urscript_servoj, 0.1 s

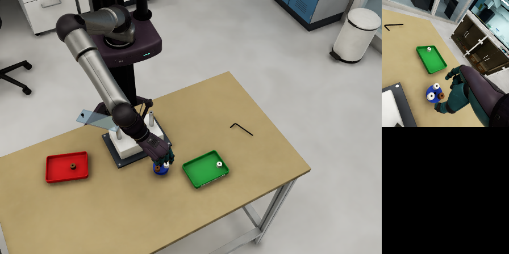R joints 45 60 54 73 -20 42 -42, 673 -60 97, -5 5 -100, 79 61 -1, 46, tips 15 5 124, 16 88 126, 7 44 74, -10 40 66, -21 39 60. Torso joints 671. Base. Camera 1347 -325 1255, -52 29 -80, 43 90 5
servoj([0.7777, 1.0488, 0.9499, 1.2655, -0.3475, 0.7334, -0.7320])
rq_move(133)
set_thumb([0.015, 0.005, 0.124])
set_index([0.016, 0.088, 0.126])
set_middle([0.007, 0.044, 0.074])
set_ring([-0.010, 0.040, 0.066])
set_little([-0.021, 0.039, 0.060])
set_torso([0.671])
set_base([0.000, 0.000, 0.0000])

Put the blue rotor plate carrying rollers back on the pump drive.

servoj([0.7771, 1.0729, 0.9485, 1.2654, -0.3514, 0.7195, -0.7497])
set_middle([0.007, 0.043, 0.074])
set_ring([-0.010, 0.041, 0.066])
set_base([0.000, 0.000, 0.0001])
